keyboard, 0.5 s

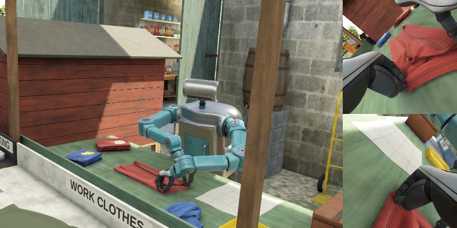R 121 703 1657, -1 100 0, 69 0 -72, 0, tips 13 42 122, 17 54 125, 4 53 124. L 8 702 1564, -14 98 12, 72 18 -67, 3, tips 16 -42 122, 20 -58 124, 4 -60 124. Base. Camera 718, 1 20 98, 100 -6 0

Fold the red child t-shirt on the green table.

L> a3 w2 i1 j1 x3 thumb 1 -6 -3 index 0 5 -2 middle 0 4 -1
